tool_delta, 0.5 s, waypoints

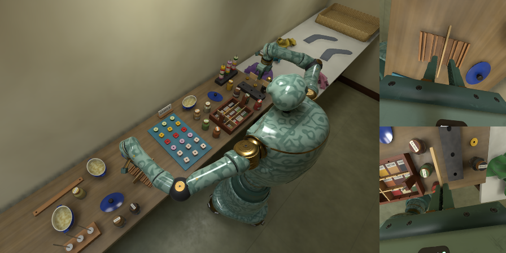R 494 885 1043, 0 100 0, 73 0 68, 4. L -243 974 427, 0 100 -1, -83 1 56, 24. Base. Camera 1958, 2 82 58, 100 -2 0

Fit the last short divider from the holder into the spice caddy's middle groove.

R500500500500500500496 L490504572500500500500
